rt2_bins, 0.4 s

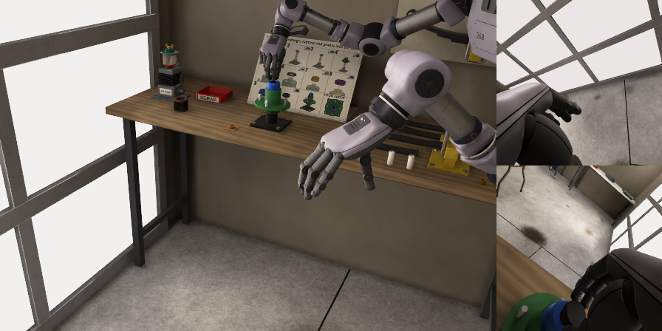R 544 -507 187, 1 0 -100, 53 85 0, 30, tips 15 24 124, 22 69 125, 5 69 126, -12 43 55, -28 40 51. L 592 425 254, 0 0 -100, -100 0 0, 96, tips 15 12 123, 26 -105 124, 5 -106 125, -16 -106 122, -40 -102 103. Base. Camera 846 1126 644, -12 -89 -44, -99 11 4

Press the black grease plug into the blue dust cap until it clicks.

0 128 128 130 128 128 128 147 128 124 128 129 132 128 128 132 128 128 127 133 129 127 133 128 128 128 128 128 128 0 128 128 128 128 128 128 128 128 128 128 128 128 128 128 128 128 128 128
